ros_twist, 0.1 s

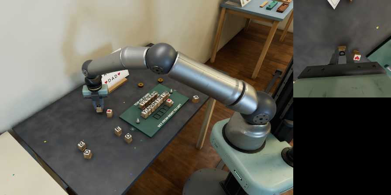R 543 -429 30, 0 0 -100, -96 27 0, 21. Base. Camera 594 367 786, -26 -69 -68, -93 36 0

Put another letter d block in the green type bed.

twist: {linear: {x: -0.129, y: 0.048, z: 0.191}, angular: {x: -0.01, y: -0.01, z: 1.00}}
gripper: {position: 0.000}
cmd_vel: {linear: {x: 0.000, y: 0.000}, angular: {z: 0.00}}
